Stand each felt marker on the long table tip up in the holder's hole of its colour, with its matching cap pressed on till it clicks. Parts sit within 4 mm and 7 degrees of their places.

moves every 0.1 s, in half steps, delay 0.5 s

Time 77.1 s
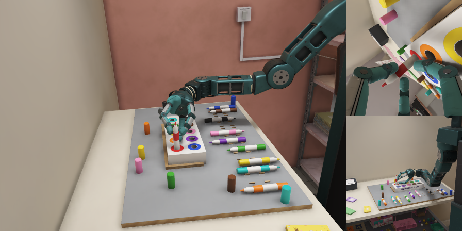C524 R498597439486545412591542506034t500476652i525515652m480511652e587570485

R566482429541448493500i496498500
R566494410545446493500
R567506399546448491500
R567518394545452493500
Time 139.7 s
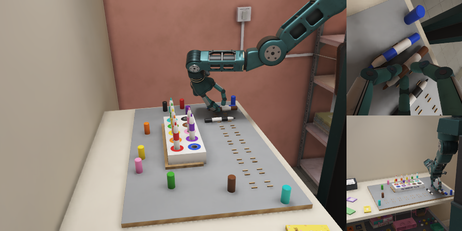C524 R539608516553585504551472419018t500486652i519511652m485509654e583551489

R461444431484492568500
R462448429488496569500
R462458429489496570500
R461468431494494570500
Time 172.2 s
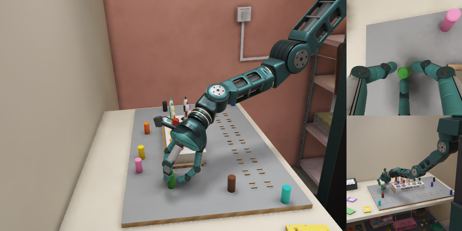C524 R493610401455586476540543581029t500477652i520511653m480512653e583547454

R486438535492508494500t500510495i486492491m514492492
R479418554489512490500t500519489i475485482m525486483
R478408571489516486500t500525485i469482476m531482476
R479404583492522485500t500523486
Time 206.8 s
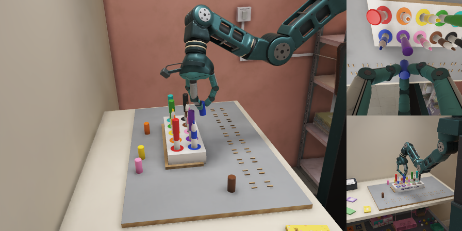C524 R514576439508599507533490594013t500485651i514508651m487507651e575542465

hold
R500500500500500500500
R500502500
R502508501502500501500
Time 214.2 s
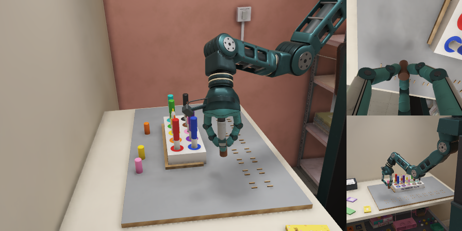C524 R527588414507600505515494599013t500484652i513507652m487507652e582547455

R459486611497512505500t500517491i480488486m521487485
R461492603496514509500m521487485
R463496593495516511500m521487485
R470500574493516510500m521486486
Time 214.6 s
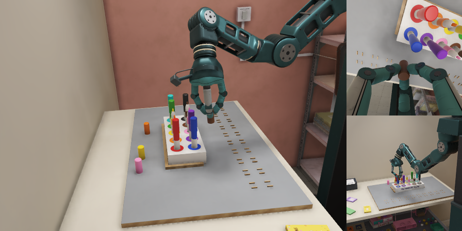C524 R520576438509599508513491599013t500484652i513507652m487507652e575543467

R476502555494514508500
R486502531
R496500509499502502500m521486486
Rm521486486
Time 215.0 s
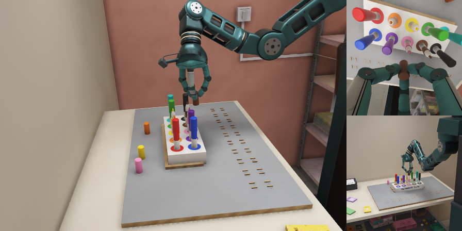C524 R511573462505600504523495597014t500484652i513507652m487507652e573541480

Rm521486486
R501502498m521486486
R500510500503500499500m521486486
R502518501m521486486
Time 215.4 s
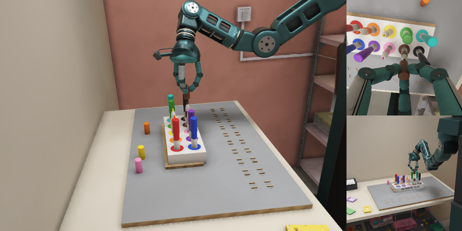C524 R506574472500600500531500595014t500484652i513507652m487507652e573541485

R503526499503500499500m521486486
R501532498m521486486
R501536498m521486486
R500538500m521486486
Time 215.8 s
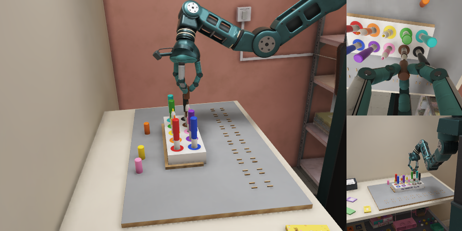C524 R507574472500600500531500595014t500484652i513507652m487507652e573541485

R500536500m521486486
R500534500m521486486
R500532500m521486486
R504538500t500519489i477486484m523484483
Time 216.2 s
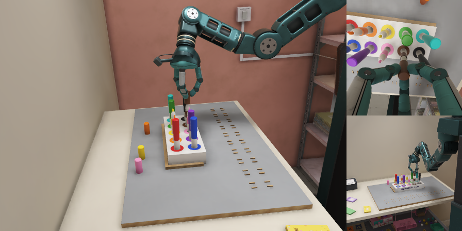C524 R507580472501600502531498595014t500484652i513507652m487507652e575543484

R503538499t500521488i474485481m527484480
R502534501t500523486i471483478m530483477
R502520501m529483478
R502504501t500523487
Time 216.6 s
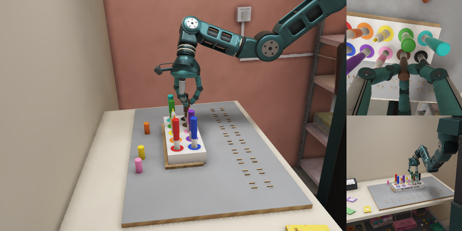C524 R506586472500600502531498595013t500484652i513507652m487507652e575544484

R502492501
R502484501
R502482501t500521488i474485481m527484480
Rt500517492i479488487m522487486
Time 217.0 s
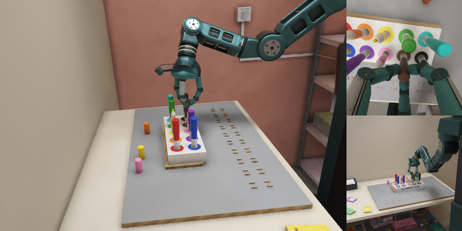C524 R506586472499600502531499595013t500484651i513507651m488507651e576545484

hold
hold
R498506499t500513494i484491491m517490490
R498510499t500504498i494497497m506496497
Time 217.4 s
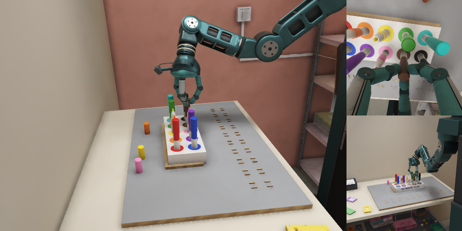C524 R507584472501600502531498595013t500484651i513507651m488507651e575544484

R501510498t500499500i501500500m499500500
R503506499t500499500
Rt500498500i501501500m499501500
R500498500t500498499i501501499m499501499
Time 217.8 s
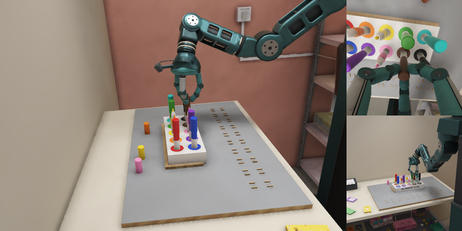C524 R507583472501600502531498595014t500484652i513507652m487507652e575544484

R500486500t500495499i505503499m494503499
R495472502500502500500t500494500i506503500
R475456506498516504500t500496501m495503501
R450444512497532507500
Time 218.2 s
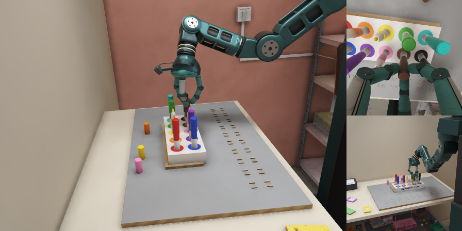C524 R507585472501600502531498595018t500482652i515508652m485508653e576545484

R420442516495546511500
R396444520493556514500
R385446519493560519500
R386450517494558522500
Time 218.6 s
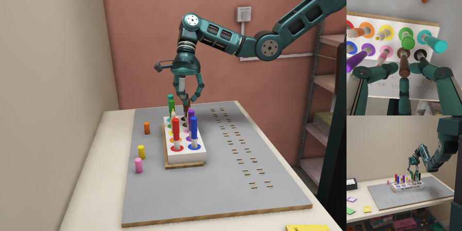C524 R506581472500600502533498594028t500476652i519511652m481511652e574542484

R405460515495548520500
R431472512495536515500
R462486506498520510500
hold
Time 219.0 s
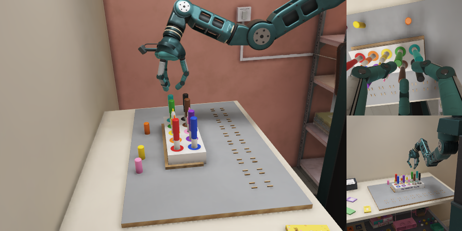C524 R487568476492600499565506576031t500476652i521512652m479512653e565529485

hold
hold
hold
hold
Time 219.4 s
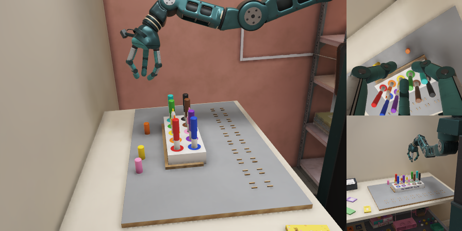C524 R468560479480598499584517551031t500476652i521512652m479512653e560517485

R500506500e500506500
R500518500e498516499
R500530500e498530499
R500540500e500540500
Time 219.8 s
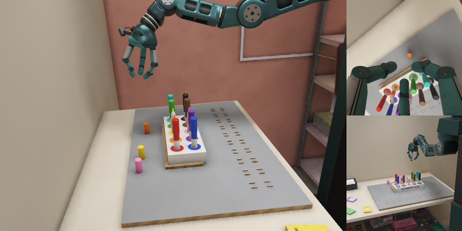C524 R467560479479598500585518550031t500476652i521512652m479512653e560517485

R500548500e501542498
R500548500e501540498
R500540500e500538500
R500540500e500540500
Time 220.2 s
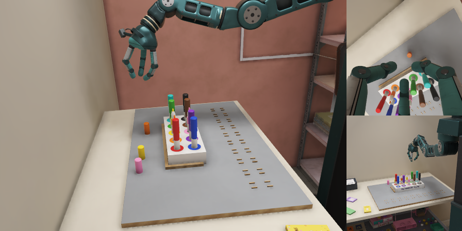C524 R467563479479598500585518550031t500476652i521512652m479512653e560521485

R500538500e498540499
R500542500e500542500
R500542500e501542498
R500540500e501540498
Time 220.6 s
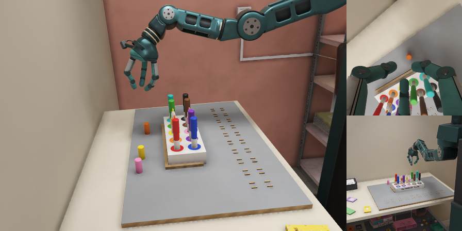C524 R467573479479598500585518550031t500476652i521512652m479512653e560530485

R500536500e498538499
R500538500e500540500
R500542500e501542498
R500540500e501542498
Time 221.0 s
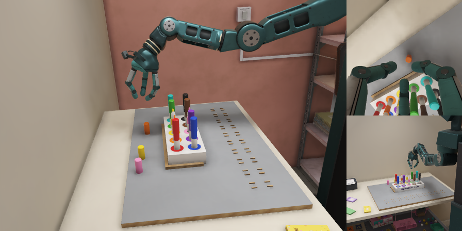C524 R467583479479598500585518550031t500476652i521512652m479512653e560539485

R501542498e501542498
R500538500e500540500
R500530500e498538499
R500518500e498526499
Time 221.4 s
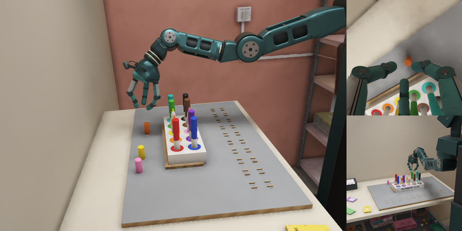C524 R467591479479598500585518550031t500476652i521512652m479512653e560548485

hold
hold
hold
hold
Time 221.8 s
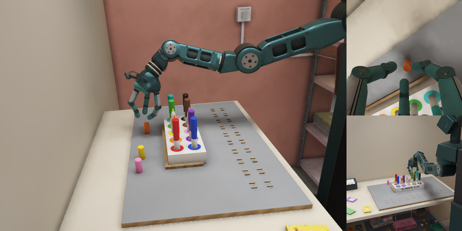C524 R467600479479598500585518550031t500476652i521512652m479512653e560557485

hold
R504512502500502500500
R508524502
R506530501
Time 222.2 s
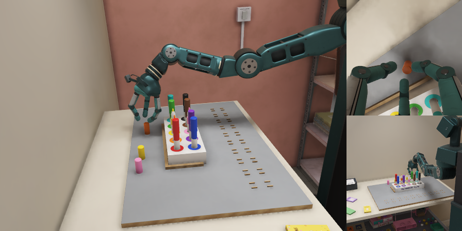C524 R467601479479598500585518550031t500476652i521512652m479512653e560558485

R502528501501500498500
R502522501
R500514500
hold
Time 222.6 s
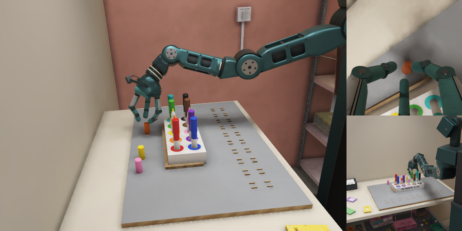C524 R468604479479598500585518549031t500476652i521512652m479512653e561561484

R500502500
hold
hold
R500502500t500505500i497498501m505497500
